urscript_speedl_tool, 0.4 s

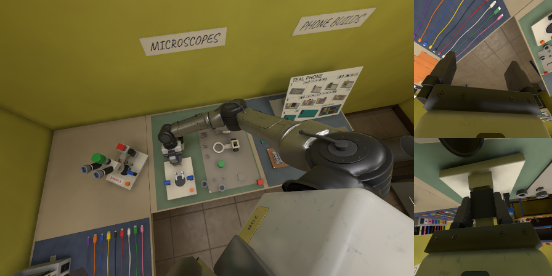R -170 797 188, 9 87 -48, 98 0 19, 40. L -367 504 -237, 0 100 0, 64 0 77, 94. Base. Head -50 69. Camera 1646, 0 93 36, 100 0 0

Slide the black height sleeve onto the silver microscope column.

speedl(in_tool([0.008, 0.000, 0.017, 0.01, 0.00, -0.01]), a=5) # right
rq_move(81) # right
speedl(in_tool([0.000, 0.000, 0.000, 0.00, 0.00, 0.00]), a=5) # left
rq_move(0) # left
set_base([0.000, 0.000, 0.000])
set_head([0.00, 0.00])
